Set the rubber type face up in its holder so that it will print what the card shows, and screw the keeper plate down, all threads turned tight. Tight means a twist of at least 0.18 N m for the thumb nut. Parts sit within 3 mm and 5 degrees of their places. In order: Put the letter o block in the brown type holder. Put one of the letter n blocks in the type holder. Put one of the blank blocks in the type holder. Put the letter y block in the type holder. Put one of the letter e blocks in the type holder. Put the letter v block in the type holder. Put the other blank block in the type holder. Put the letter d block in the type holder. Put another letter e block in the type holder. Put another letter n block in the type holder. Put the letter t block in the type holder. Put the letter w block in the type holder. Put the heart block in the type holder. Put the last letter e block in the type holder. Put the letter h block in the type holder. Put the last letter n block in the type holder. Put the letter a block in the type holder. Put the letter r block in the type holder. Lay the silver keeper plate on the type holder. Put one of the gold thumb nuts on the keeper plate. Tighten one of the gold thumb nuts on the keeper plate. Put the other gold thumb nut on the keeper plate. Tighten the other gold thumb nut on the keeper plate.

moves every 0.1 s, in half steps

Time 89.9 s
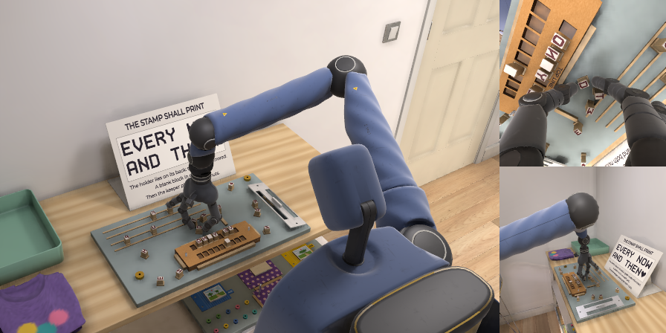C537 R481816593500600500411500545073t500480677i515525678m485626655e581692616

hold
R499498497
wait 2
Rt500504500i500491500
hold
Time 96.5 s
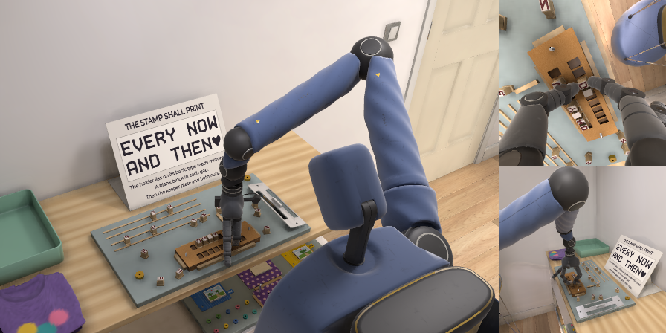C537 R505812577500600499508499400069t500481676i515519677m485626655e595675611

Rt500498500i500507500
Rt500501501i500503501
Rt500503500i500501501
hold
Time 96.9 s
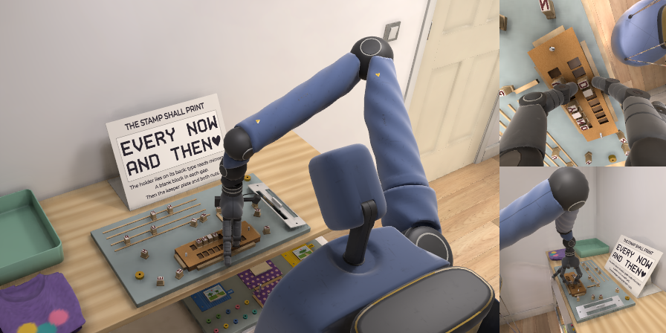C537 R505812577500600499508499400073t500480677i515525678m485626655e595675611

hold
Rt500501500
hold
hold
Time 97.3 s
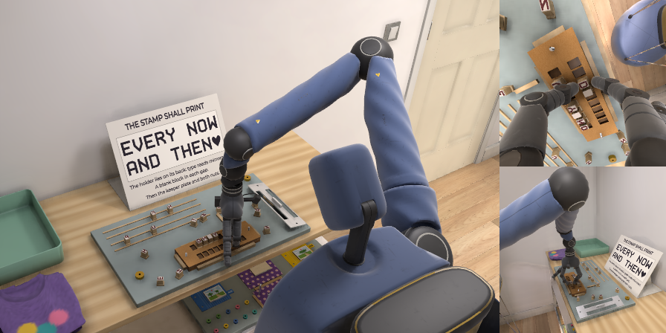C537 R505812577500600499508499400071t500482677i515524678m485626655e595675611

hold
R499478497
R499462502500502500500
R495464518500504500500e516482491
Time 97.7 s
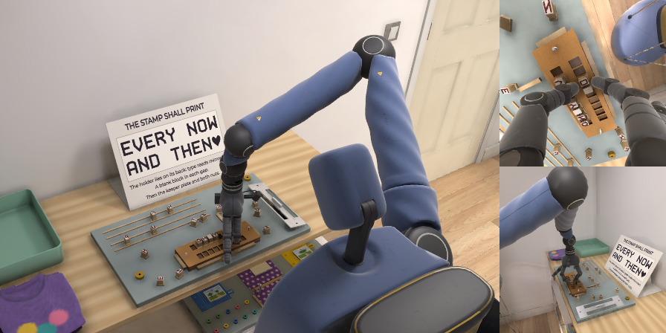C537 R505808577500600499508499400071t500482677i515524678m485626655e597673610

R487480536500508500500
R477490563500512500500
R473496583500514500500
R471498594503516499500e496512507
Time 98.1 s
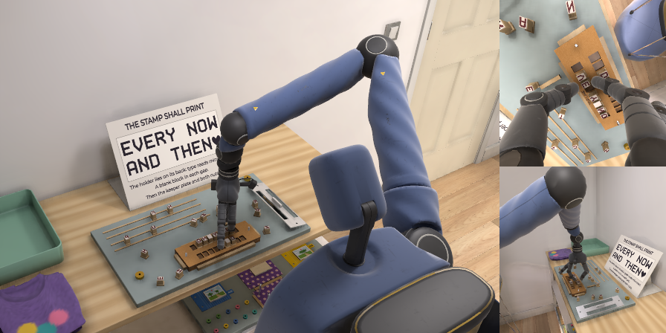C537 R501806590500600499500499400071t500482677i515524678m485626655e598673610

R471498594503518499500e490510506
R470496591502518501500e487514507
R472500588502516501500e484518507
R478510570503512499500
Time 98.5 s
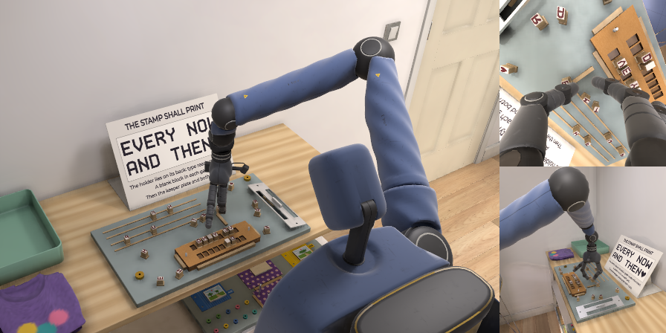C537 R495806610500600499487499401071t500482677i515524678m485626655e596675611

R484518546504510500500
R491518520
R498514504
R499508497
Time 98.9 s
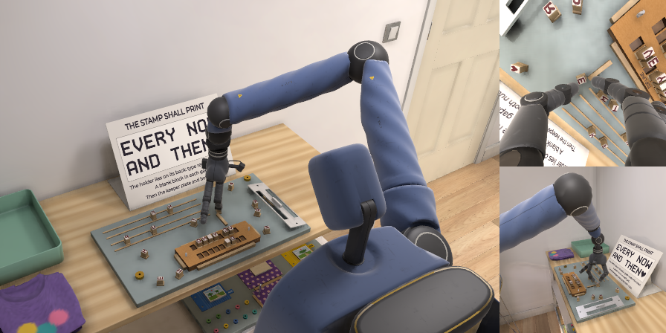C537 R493810617500600500483500401071t500482677i515524678m485626655e593679612

R500502496500500500500
hold
hold
Rt500498500
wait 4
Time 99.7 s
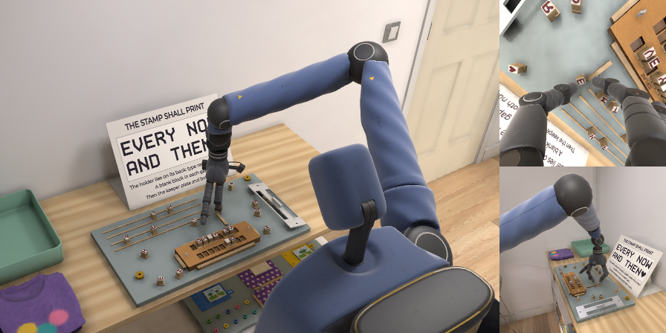C537 R493811617500600500483500401073t500480677i515524678m485626655e593679613

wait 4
R498504504
R498510508500502500500
R499516506
R499518502
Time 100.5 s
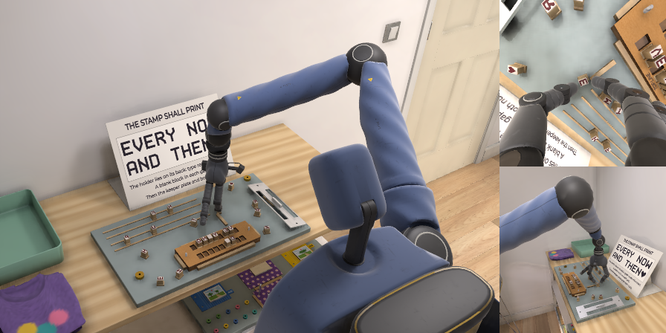C537 R493813618500600499482500402073t500480677i515524678m485626655e593681613

R500514496
R501510494
hold
hold
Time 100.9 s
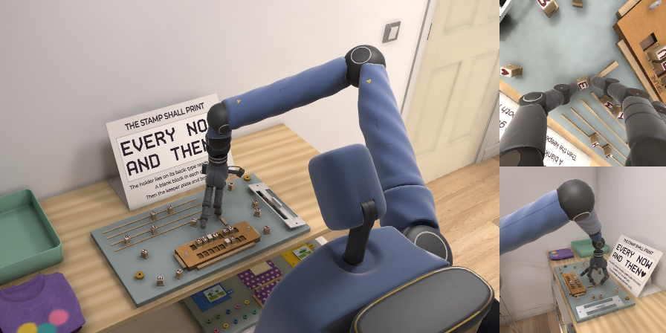C537 R493816618500600500482500402073t500480677i515524678m485626655e592683614

hold
Rt500504500i500492500
hold
Ri500492500
hold
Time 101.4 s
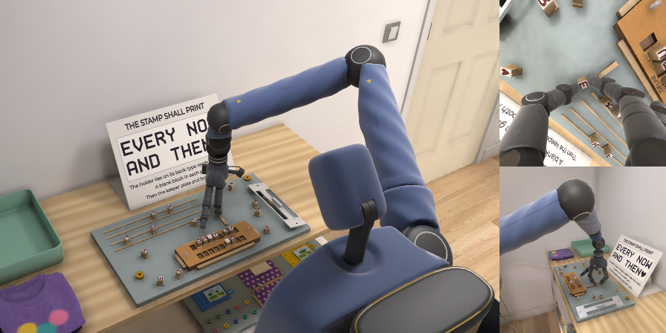C537 R493816618500600500482500402066t500483677i515518678m485626655e592683614

Rt500502500i500494500
Rt500503499i500492499
Ri500491498
Rt500504498i500490496
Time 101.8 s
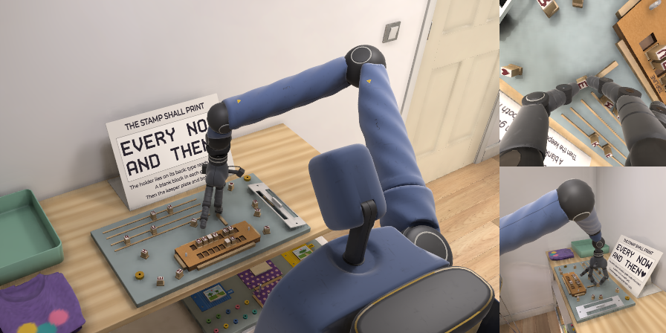C537 R493816618500600500482500402065t500483677i515515679m485626655e592682614

Rt500505498
Rt500507497i500493496
hold
hold
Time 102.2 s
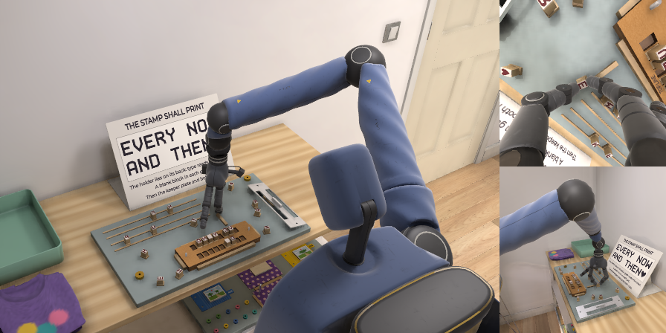C537 R493816618500600500482500402065t500483677i515515678m485626655e592683614

R499462497e507480492
R500430496e513462484
R507430483502498501500e518464485
R516458468500492500500e519478490
